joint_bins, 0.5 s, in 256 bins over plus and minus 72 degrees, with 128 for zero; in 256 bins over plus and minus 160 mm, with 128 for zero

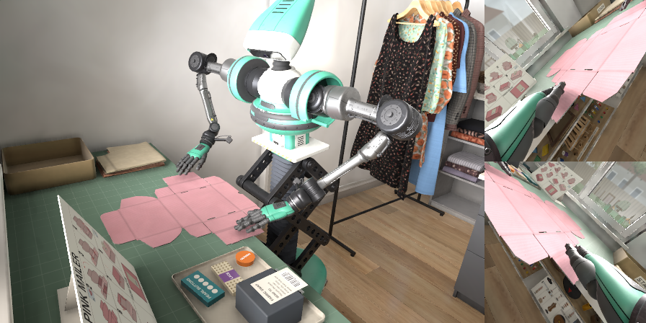R joints -39 106 -24 138 -51 -41 123, 281 -243 752, 20 9 -98, 89 40 22, 28, tips 55 104 74, 26 142 98, 4 151 104, -18 144 98, -40 123 85. L joints 26 98 -82 134 -55 -26 118, 295 270 747, 21 -9 -97, -87 43 -23, 25, tips 55 -104 74, 27 -141 101, 6 -147 109, -17 -143 99, -39 -121 88. Torso joints 239. Base. Camera 942 1075 1440, -52 -76 -39, -83 55 3

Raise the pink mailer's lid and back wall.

136 139 126 132 139 130 131 78 128 128 128 128 128 128 128 129 127 128 128 128 128 128 128 126 126 126 130 109 136 130 78 128 128 128 128 126 126 128 127 126 128 128 128 128 128 128 128 128 128 128
